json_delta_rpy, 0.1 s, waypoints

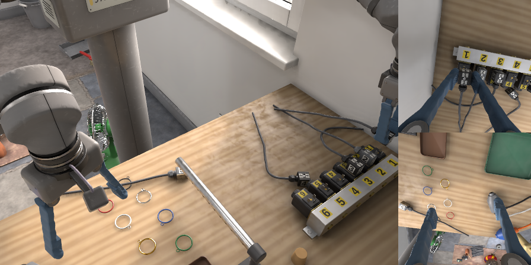R 540 -330 176, 0 0 -100, 24 -97 0, 124. L 738 334 120, 14 0 -99, -5 -100 -1, 26. Camera 884 -364 665, -56 45 -70, 63 78 0

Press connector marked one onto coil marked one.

{"right": {"position": {"x": 0.0, "y": 0.6, "z": 0.1}}, "left": {"position": {"x": 2.0, "y": 3.0, "z": -24.9}, "rotation": {"roll": 0.0, "pitch": -0.4, "yaw": -1.3}, "grip": 0.00}}
